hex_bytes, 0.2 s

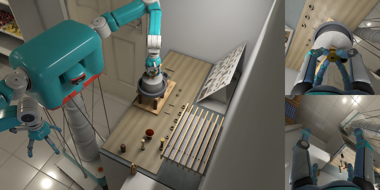R -384 907 525, 0 100 0, 61 0 79, 126, tips 0 -73 123, 72 0 123, 0 72 123, -72 0 123. L 68 1007 1031, 1 100 -2, -61 -1 -79, 24, tips 0 19 122, 19 0 122, 0 -18 122, -18 0 122. Base. Camera 1279, 1 76 65, 100 -1 0

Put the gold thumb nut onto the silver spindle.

80080080080080080000080080080080080080080080080080080080080F8038027EA7F5D82EEB8008008007FF80080C800800800800800800800800800
